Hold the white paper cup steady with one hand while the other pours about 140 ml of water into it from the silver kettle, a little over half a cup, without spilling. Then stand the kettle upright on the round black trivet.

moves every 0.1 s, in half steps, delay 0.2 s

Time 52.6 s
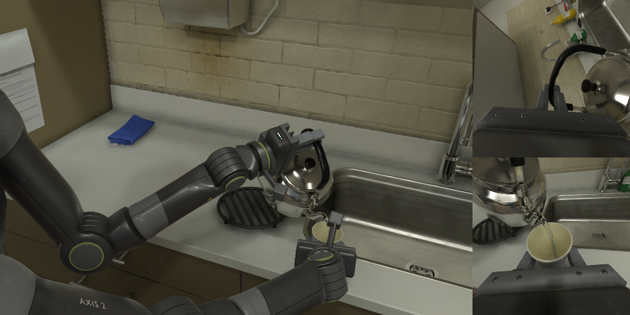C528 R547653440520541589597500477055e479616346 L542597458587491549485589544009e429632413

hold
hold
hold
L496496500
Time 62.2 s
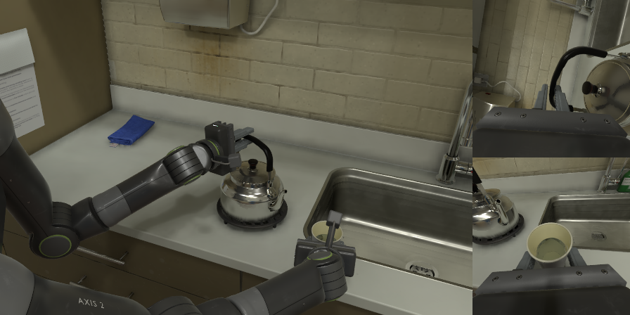C528 R547652440521541589597500477070e479616346 L507613493566502575508599490028e406639430

hold
hold
hold
R498496496
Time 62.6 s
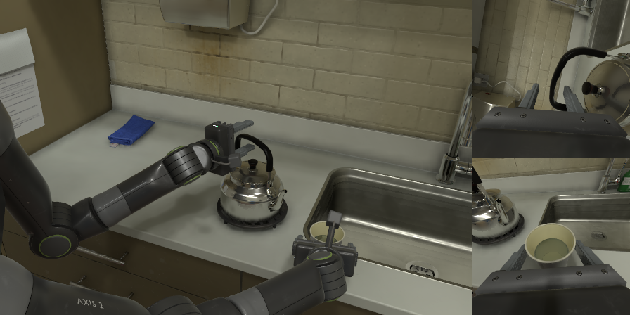C528 R547652440521541589597500477100e479616346 L508613493566502575508599490050e406639430

hold
hold
hold
hold
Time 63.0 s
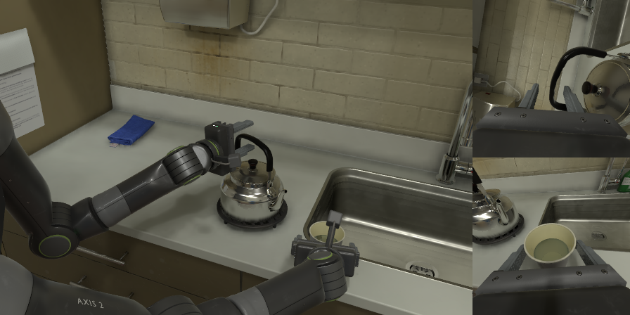C528 R547652440521541589597500477100e479616346 L507613493566503575508599490050e406639430

hold
R498496498 L500498498
hold
L500498498
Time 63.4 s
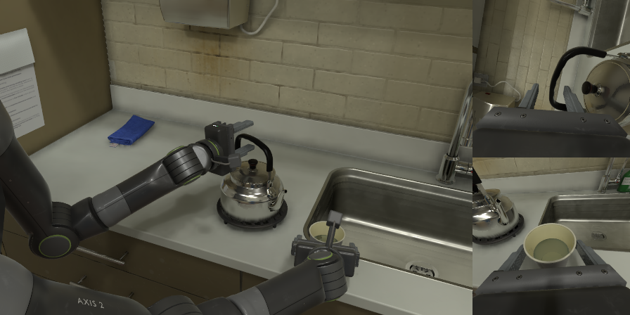C528 R547652440521541589597500477100e479616346 L508613493566503575508599490050e406639431

hold
hold
R494488484 L488498482
R490478468 L474498466
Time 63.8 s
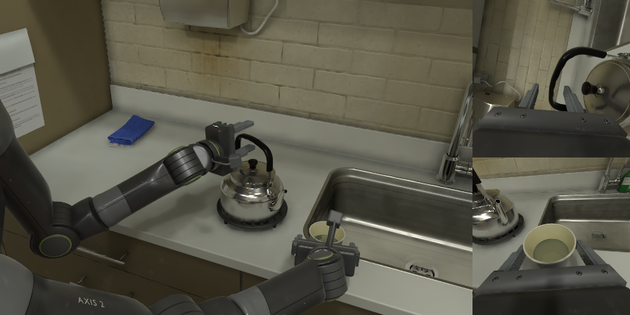C528 R547652440521541589597500477100e479616346 L508614493566503575508599490050e406639431

R486464448 L456496448500500498500
R483452434 L445490440500498494500
R481446424 L452484456502494484500
R481442420 L464480480506490472500
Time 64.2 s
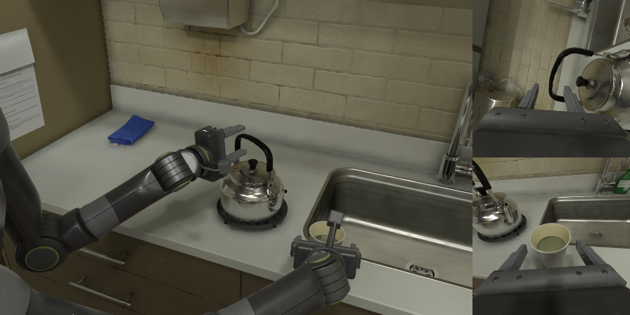C528 R545645430521541589597499477100e473624339 L499613483565502576510599490050e400642418

R481442422 L478480492506492466500
R481444424 L488480492506498466500
R483448428502498502500 L496480484506506468500
R485454436 L504484476506512470540
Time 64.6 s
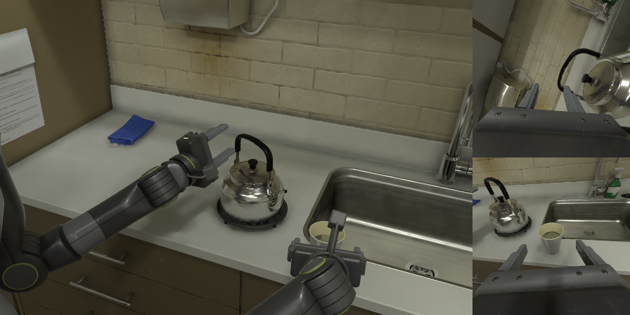C528 R541633413521541589597499477100e468631329 L494609480560484578533594494050e397642411

R488464454 L514492470502520472540
R492476470 L522502468498526476540
R496488486 L526510468492528482540
L528516468488530486540
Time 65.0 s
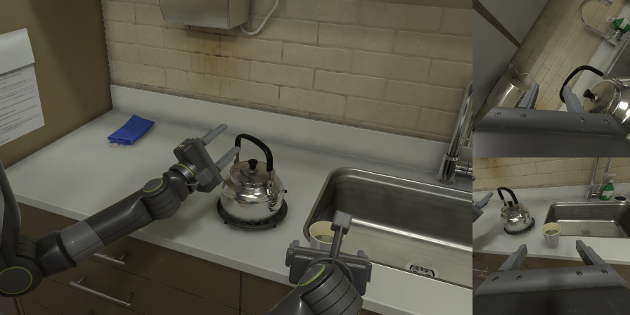C528 R539625402520541589597500478100e469633321 L497607474566470569550586490057e395643409

L528518466486532488529
L526522468484532490500
L524524468482532492500
L524524468480530494500
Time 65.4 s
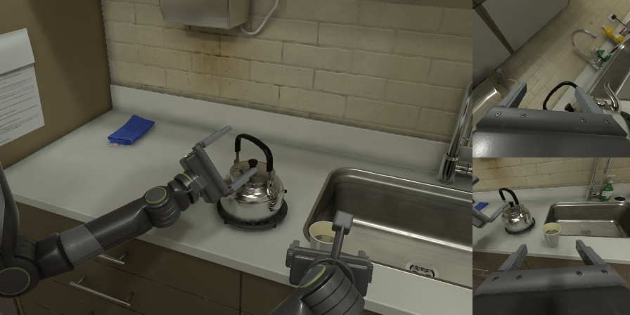C528 R539625402520541589598501478100e469633321 L504612467577470556553579468100e394643409

L522526470478528496500
L520526470476528498500
L518526468476528500500
L516526468476528500500
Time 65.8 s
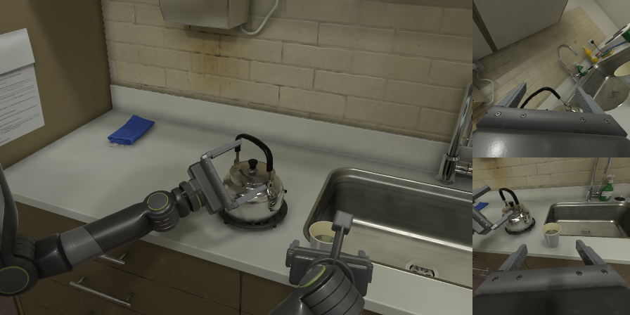C528 R539625402520541589598501478100e469633321 L509618460588476542546570445100e394643410

L514524468476528500500
L514524468474526502500
L514524466474526504500
L514524464474526504500
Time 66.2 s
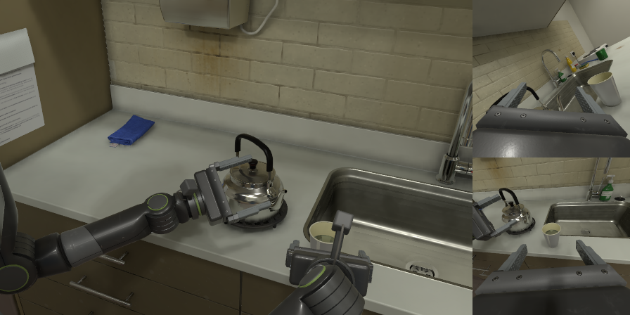C528 R539625402520541589598500478100e469633321 L513624453595483527532557424100e393643411

L514524464474524506500
L516522462474524508500
L518522460474522510500
L520524462474522512500
